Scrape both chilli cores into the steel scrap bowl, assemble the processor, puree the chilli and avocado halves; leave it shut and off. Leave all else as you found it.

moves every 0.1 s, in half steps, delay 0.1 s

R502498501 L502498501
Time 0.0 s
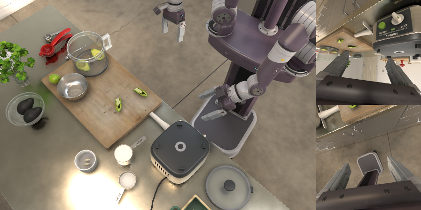C560 R514747482496595469436522573094e559639493 L542752388422562493502492400094e615656412

R500500500503492503500 L505500493493504501500
R495502502506480507500 L509502484484512502494
R490504502511464511500 L515504474471522503500
R483508504515452515497 L520506463460530503495
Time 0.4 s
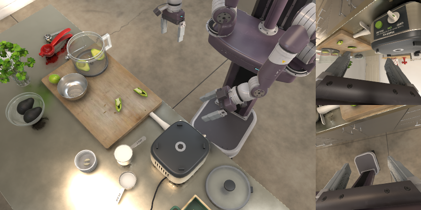C560 R513748482497596471428517567094e559639493 L543752386421561493496484401088e615656411

R477510503518436518500 L526508452448536504500
R471510501521424522497 L529508445439544507495
R464508498524414525500 L534510440432548506500
R457506493525406528500 L536510439430550506495
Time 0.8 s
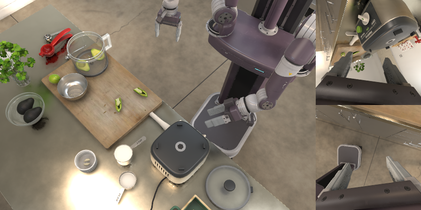C560 R507750483494598484403498524088e555640492 L548754376416555494470447421078e618661404

R452504484525402528500 L540512441428550507500
R450502475525402528497 L540512441428550507494
R451500467525402528500 L542512442430550507500
R450498459525402528500 L544512442428550507495
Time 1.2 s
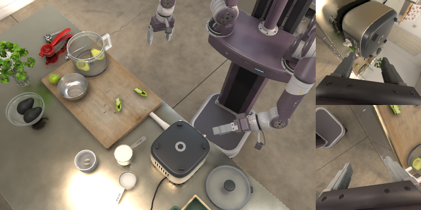C560 R496751478482598494415482451085e551641489 L556757363413548500453416474067e623668394

R451496451525402528500 L545512445428550507500
R454494444525402528496 L545512445429550505495
R459492433525402528500 L547512446430550506500
R464490424525402528500 L548512447430552506500
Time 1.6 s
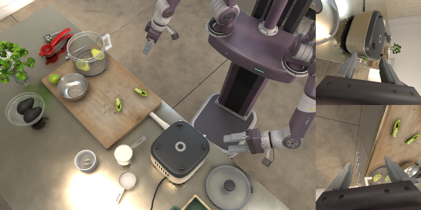C560 R484750465465593493484487402081e546643483 L567760349412546510462419544057e630678382

R472488417526402530500 L548514447428552507500
R479488411525402532496 L550514447428550507500
R487488406524404532500 L551514450430548506500
R496488401524404532500 L551512452432548506500
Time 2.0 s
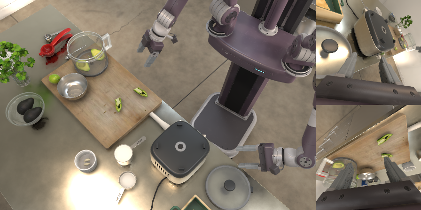C560 R479749448454587483547508412077e546645479 L576763339415549518488448585057e635684376

R506490396523404533500 L546512457439544505500
R514488393522404535497 L540512462446538504500
R528488392521404537500 L531508472457530504500
R538490393521404539500 L524504480469522502500
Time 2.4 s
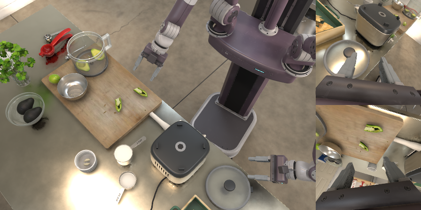C560 R481747425452580465587537467074e547650475 L585766329419554522519489598057e639691371

R551490393518404540500 L513502490482512501500
R558492397517404542496 L505500498493504501500
R570494399515404543500
R581496404512404544500
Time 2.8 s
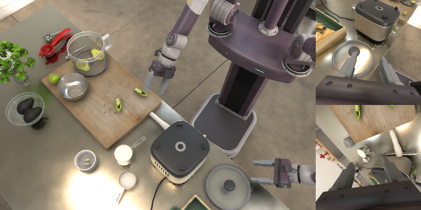C560 R492745401462574445570563535070e550656471 L588767327420556522527500596057e640693369

R593496413509404545500
R602498421507406546496e510520480
R610502429504406547500e511512474
R616504436502406546500e508514475
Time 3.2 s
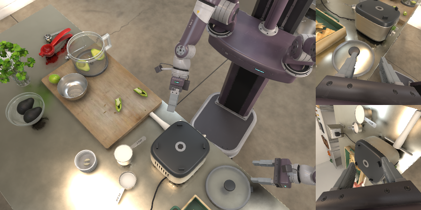C560 R516746380485569429497571570066e553661466 L588767327420556522526500596057e640693369

R622506447499404545500 L499498502
R627508460496404546497
R631510472492404544500e514514476
R632514484490404544500
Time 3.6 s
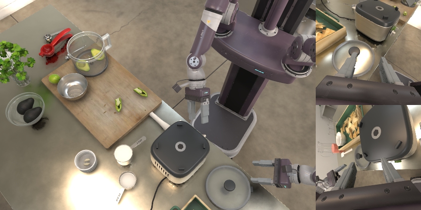C560 R539748371510568427437561548063e556664462 L588767327420556522526500596057e640694370

R632516496487404542500
R631518509486404540496
R629518519482404538500
R624522530481402535500
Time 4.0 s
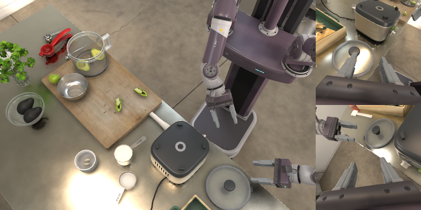C560 R568752370537570439408536485059e560667458 L588767327420556522526500596057e640694369

R616522540480404533500
R605524548480408528497
R586536549480420522500
R567554543484434517500
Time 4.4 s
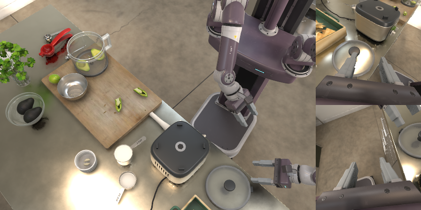C560 R592758378555574461435509424056e565670454 L588767327420556522526500596057e640694369

R543580531489456511500
R518606514496482505500
R502622505
R497624503500502500500
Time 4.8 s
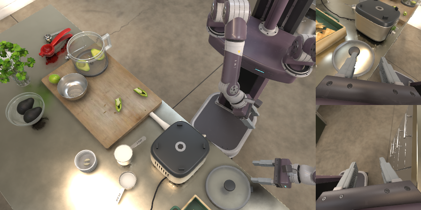C560 R600777383559576473458500409056e568681447 L588767327420556522526500596057e640694369

R496608505
R496584505
R495552502
R495522502
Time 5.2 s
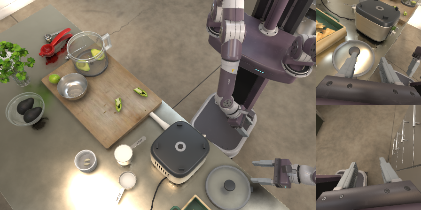C560 R600798383560576473459500409056e568698440 L588767327420556522526500596057e640693369

hold
hold
hold
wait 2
R498496504 L500496504
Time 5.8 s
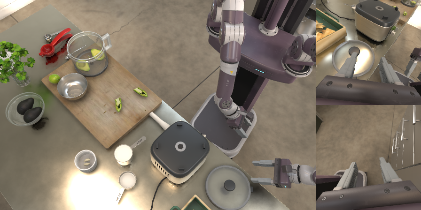C560 R600800383559576472457500410056e568700440 L588767327420556522526500596057e640693369

L500494506
hold
hold
L499498502
hold
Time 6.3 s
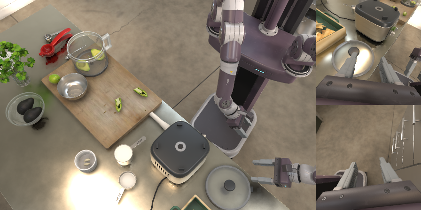C560 R600799383559576472457500410056e568700440 L588766327420556522526500596057e640693370

R499488502e500496504 L499488502e499492497
R499474502e500482506 L498472504e498476499
R501458503e498466504 L500458504e499466502
R500456504e500460500 L500454504e499464502
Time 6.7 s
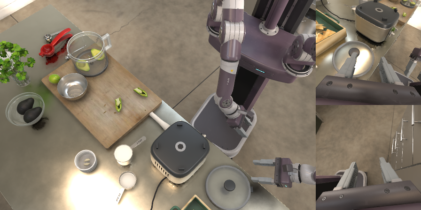C560 R600797383559576472457500410056e568698441 L588764327420556522526500596057e640690370

R500460504e498462499 L501458503e500466500
R499464502e499468497 L499464502e499468497
R499464502e499466497 L499466502e499468497
R499462502e499466497 L498464504e498466499
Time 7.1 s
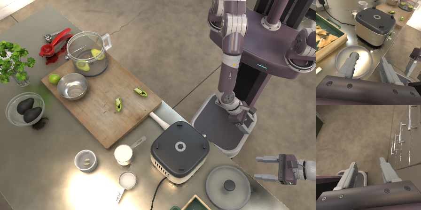C560 R600788383559576472457500410056e568689441 L588755327420556522526500596057e640682370

R499460502e498466499 L498462504e498464499
R498464504e499466497 L500462504e498466499
R498464504e499466497 L500462504e500466500
R501464503e499468497 L499464502e498468499
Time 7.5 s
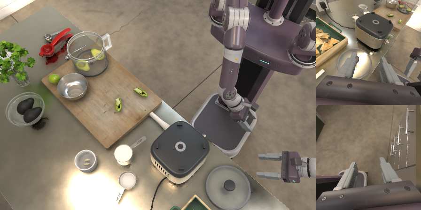C560 R599780383559576472457500410056e568680441 L588747327420556522526500596057e640673370

R501470503e499472497 L499470502e499472497
R499484502e498484495 L498482504e498482495
R499494502 Le499494497
Re499500497 Le499500497
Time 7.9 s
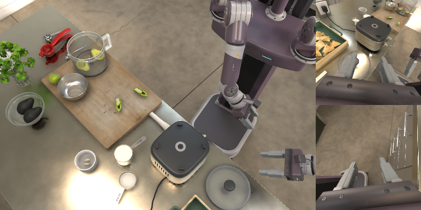C560 R600775383559576472457500410056e568676441 L588742327420556522526500596057e640669370

hold
L501496503
hold
B501497499
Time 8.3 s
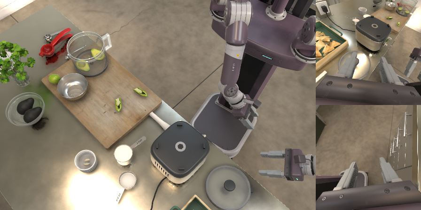C560 R600775383559576472457500410056e568676441 L588742327420556522526500596057e640668369

B503490498
B505480496
B507471494
B509464492
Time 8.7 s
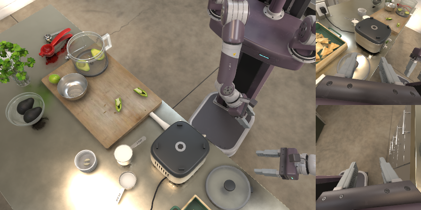C560 R594775385559576472456500410056e563676443 L582742329420555523527500596057e635668371

B511457490
B512449489
B514444488
B515440487
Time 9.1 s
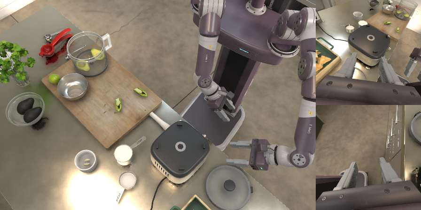C560 R572775394558576470454500411056e545676451 L558742338421556525530500595057e615668377

B516435486
B516433485
B516431485
R500498504 B516432485
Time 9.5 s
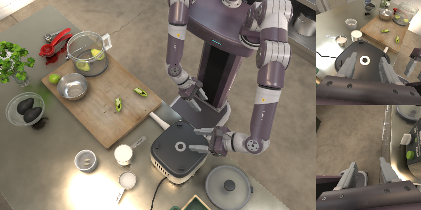C560 R542775406557576467450500413056e518676465 L525742352422556529534500594057e585668388

B517432485
B516435486
B515438487
B514443487
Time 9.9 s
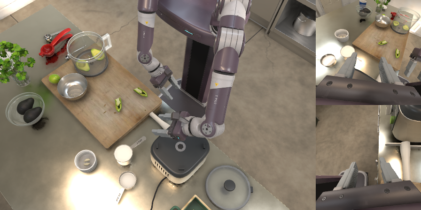C560 R511775421555576465446500416056e490676480 L493742367423556532538500592057e554668401

B513449488
B511455490
B509462492
B508470494
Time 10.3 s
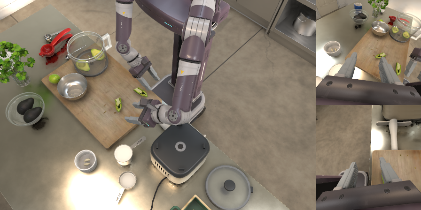C560 R489775433554575463443500417056e469676494 L468742380424556534541500591057e530668412

B506478495
B503487497
hold
L506498500
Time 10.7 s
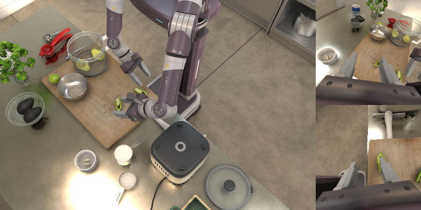C560 R480775438554575462442500418056e459676500 L459742385425556535542500591057e519668417

hold
hold
hold
hold
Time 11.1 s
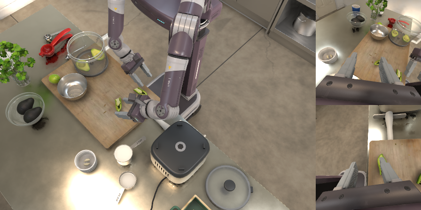C560 R482775437553576462443500418056e460676500 L461742384425555535542500591057e519668417

hold
hold
hold
hold
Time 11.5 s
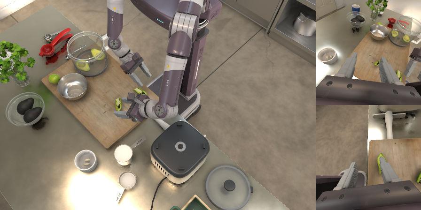C560 R481775438554576462442500418056e459676500 L460742384425556535542500591057e519668417

R497506492
R491516479
R489526469
R489528465500502500500
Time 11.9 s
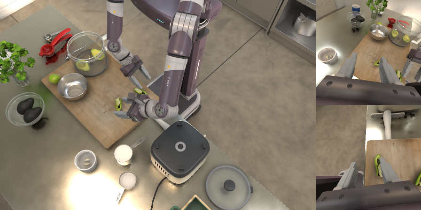C560 R480777434554576463443500418056e459678498 L460742384425556535542500591057e519668417

R489522469
R491516479
R496508490
hold
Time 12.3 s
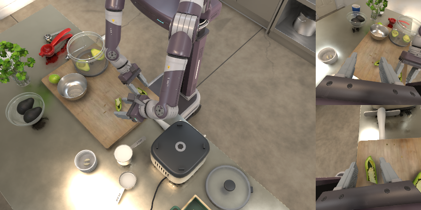C560 R478783428554576463442501419056e457685493 L460742384425556535542500591057e519668417

R499496502
hold
hold
hold
R503500503498500499497
